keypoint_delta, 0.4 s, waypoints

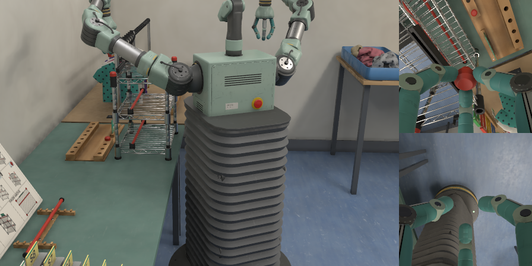R 317 397 2417, 0 100 0, 82 0 -58, 36, tips 0 -26 147, 22 13 147, -23 13 147. L -394 412 2121, 9 100 3, -100 9 5, 21, tips 0 19 145, 16 -9 145, -16 -9 145. Base. Camera 850, 0 35 94, 100 0 0

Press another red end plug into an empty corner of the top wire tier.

R501500500504500498496500503i500500500m500500500 L574500666513498499484500500t500487494i483509491m517509491 B500500500
